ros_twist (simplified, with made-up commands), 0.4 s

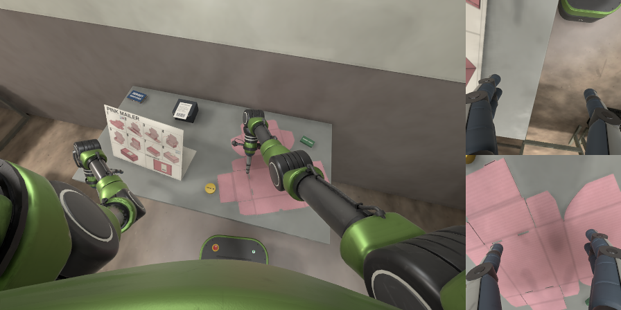R 551 -24 109, 0 0 -100, 100 0 0, 126, tips 0 -75 146, 12 74 147, -12 74 147. L 341 595 107, 0 -1 -100, -100 0 0, 126, tips 0 75 145, 12 -74 147, -12 -74 147. Base. Camera 98 17 997, 46 4 -89, 9 -100 1

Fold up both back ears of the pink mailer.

right_twist: {linear: {x: -0.001, y: -0.003, z: 0.000}, angular: {x: 0.00, y: 0.00, z: 0.00}}
right_gripper: {position: 0.126}
right_thumb: {thumb_x: 0.000, thumb_y: 0.000, thumb_z: 0.000}
right_index: {index_x: 0.000, index_y: 0.000, index_z: 0.000}
right_middle: {middle_x: 0.000, middle_y: 0.000, middle_z: 0.000}
left_twist: {linear: {x: 0.000, y: -0.003, z: 0.002}, angular: {x: 0.00, y: 0.00, z: 0.00}}
left_gripper: {position: 0.126}
left_thumb: {thumb_x: 0.000, thumb_y: 0.000, thumb_z: 0.000}
left_index: {index_x: 0.000, index_y: 0.000, index_z: 0.000}
left_middle: {middle_x: 0.000, middle_y: 0.000, middle_z: 0.000}
cmd_vel: {linear: {x: 0.010, y: -0.267}, angular: {z: 0.224}}
